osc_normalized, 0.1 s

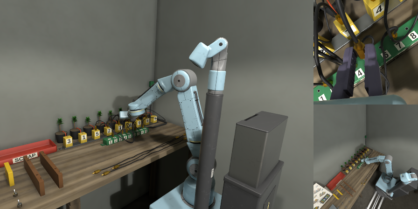R 594 19 136, 76 -34 -56, -43 -90 -4, 13. Base. Camera -342 725 510, 68 -69 -23, -70 -71 5

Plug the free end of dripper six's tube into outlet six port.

[0.021, 0.001, -0.077, -0.006, -0.010, 0.005, 1.00, 0.000, 0.000, 0.000]
